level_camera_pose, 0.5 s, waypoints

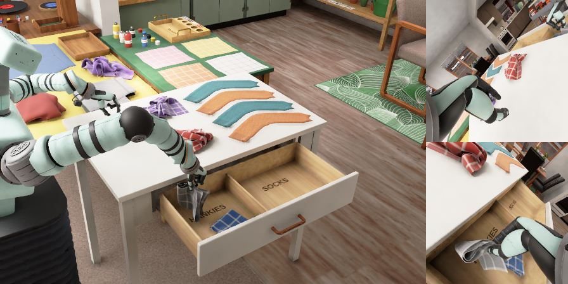R -48 1012 1253, -22 97 -2, 81 19 55, 0, tips 11 32 105, 14 44 106, 6 38 53. L -367 891 1547, 24 97 8, -92 26 -29, 12, tips 13 -22 104, 13 -57 105, 5 -36 62. Base. Camera 1853, 1 55 84, 100 -2 0
R488753563478597498581519555000t500500500i500500500m500500500 L408723637524597508408526471012t500500500i500500500m500500500 B500500500

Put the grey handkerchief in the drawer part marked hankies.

R497776569465593492576534555000t503518493i504481492
